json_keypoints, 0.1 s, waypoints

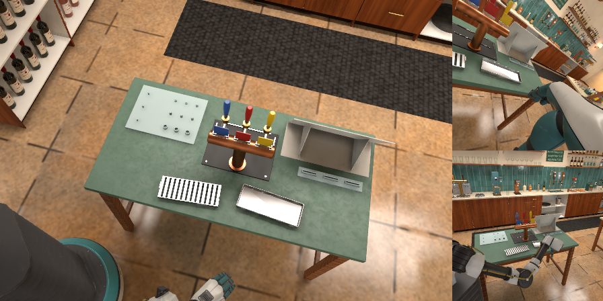R 599 -488 254, 24 5 -97, 95 19 24, 96, tips 15 -12 123, 21 106 124, 4 106 125, -12 107 121, -28 104 102. Base. Camera 494 -596 1552, 29 35 -89, 84 -53 6
{"arm": {"points": [570.6, -493.6, 370.8, 544.2, -498.8, 240.3, 654.5, -476.8, 268.6], "thumb": [14.8, -12.0, 123.1], "index": [20.9, 105.6, 124.3], "middle": [3.8, 106.0, 125.2], "ring": [-12.3, 106.7, 121.5], "little": [-28.2, 104.2, 102.3]}, "base": [0.0, 0.0, 0.000]}

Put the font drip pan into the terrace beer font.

{"arm": {"points": [571.8, -492.3, 371.7, 544.4, -497.9, 241.4, 654.8, -475.2, 268.9], "thumb": [14.8, -11.7, 122.9], "index": [20.6, 105.7, 124.3], "middle": [3.8, 106.2, 125.1], "ring": [-12.3, 106.9, 121.4], "little": [-28.2, 104.4, 102.3]}, "base": [36.2, -42.2, 0.113]}
